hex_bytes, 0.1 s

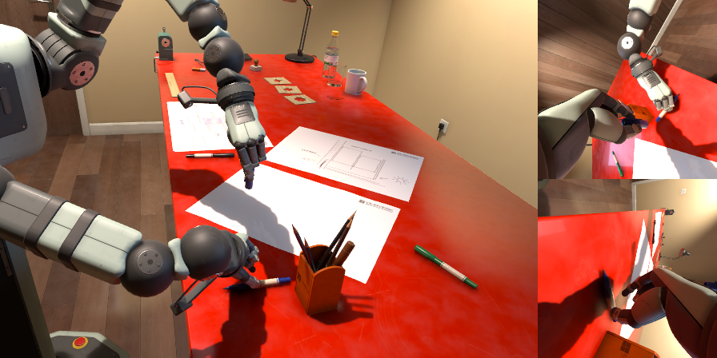R 10 494 521, 59 79 16, -27 0 96, 14, tips 13 21 104, 13 58 105, 5 37 62, -8 34 55. L -10 336 604, 23 97 0, -28 7 96, 3, tips 13 -29 104, 13 -50 105, 6 -38 52, -8 -37 46. Camera 525, 4 50 87, 100 -7 0

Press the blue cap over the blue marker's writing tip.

80A80981A800800800CEE800800800800800800800800800800800800800800800800800800FF6800800800800800800800800800800800800
